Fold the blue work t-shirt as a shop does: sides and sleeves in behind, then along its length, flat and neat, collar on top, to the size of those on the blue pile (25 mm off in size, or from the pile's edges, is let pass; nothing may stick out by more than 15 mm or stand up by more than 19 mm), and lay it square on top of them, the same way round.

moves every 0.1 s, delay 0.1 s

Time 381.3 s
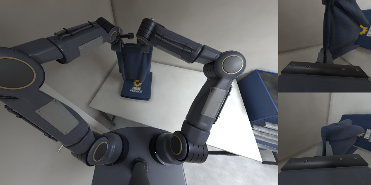C557 R509587396502567575498575433008e576561314 L474588398512567574493575434006e432538284 E500557

R507499525506501498500 L507499526506502500500
R508499526506501498500e496509510 L507499527506502501500
R508498526506501498500e496510510 L507498527507501500500
R508499527506502498500e494510510 L507498528507501500500
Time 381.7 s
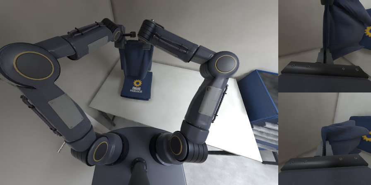C557 R512588407505560580499580440007e574563317 L477588410514561578491579440006e435541292 E500557

R507499526507502498500e493509509 L507499528507502500500
R506499527507501498500 L507499529507502501500
R507499527507500498500 L507499528507501501500
R507499527507500498500 L507499528508501501500
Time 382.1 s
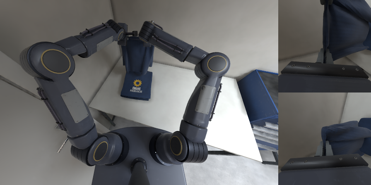C557 R515588418508553584500585447007e572567321 L480588422515553583489585448006e439545300 E500557

R507500527508500497500 L507500527508501500500
R505501526507500497500 L506500527507501500500
R505501525507500498500e493514511 L505501526507501501500
R506501524507500498500e493515511 L505501526507501501500
